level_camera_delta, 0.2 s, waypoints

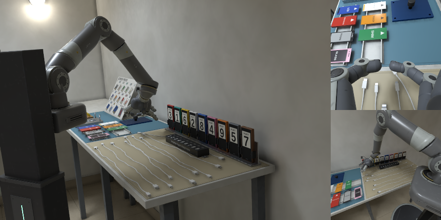R -207 425 2039, -38 66 64, 91 15 39, 14, tips 0 -21 157, 30 125 157, 0 17 159, -30 124 158. Base. Camera 537, -1 19 98, 100 7 0

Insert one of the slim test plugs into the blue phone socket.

R516511494504478489492t500501500i500499500m500498500r500501499 B500500500
